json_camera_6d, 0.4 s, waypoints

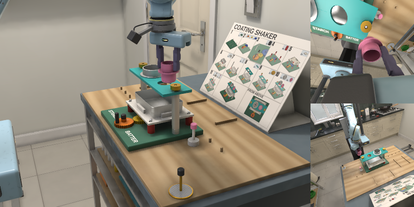R 19 -107 949, 3 93 38, 81 20 -56, 38. Camera 1367, -2 -93 -38
{"arm": {"position": [0.019, -0.107, 0.949], "rotation": [0.592, -0.319, 0.740, 0.805, 0.205, -0.556], "gripper": 0.038}}

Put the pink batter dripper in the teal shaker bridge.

{"arm": {"position": [0.012, -0.127, 1.024], "rotation": [0.592, -0.319, 0.741, 0.806, 0.206, -0.555], "gripper": 0.001}}
